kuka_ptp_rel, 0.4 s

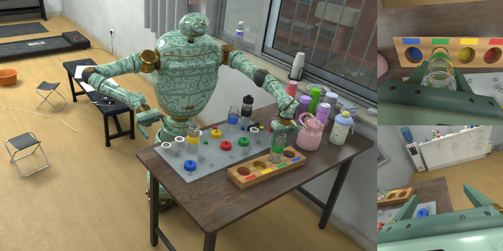R joints 70 83 -75 129 11 -36 -88, 558 -311 975, 92 25 -30, 26 -97 -1, 110. L joints 97 16 -79 29 115 -110 46, 690 266 897, 0 0 -100, -3 -100 0, 61. Torso joints 247. Base. Camera 1799 -671 1840, -78 32 -54, 34 94 6

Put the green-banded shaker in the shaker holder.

L: PTP_REL {A1 -0.97, A2 -0.05, A3 -0.03, A4 0.01, A5 -0.87, A6 1.36, A7 -0.62}
L: GRIP(51.2)
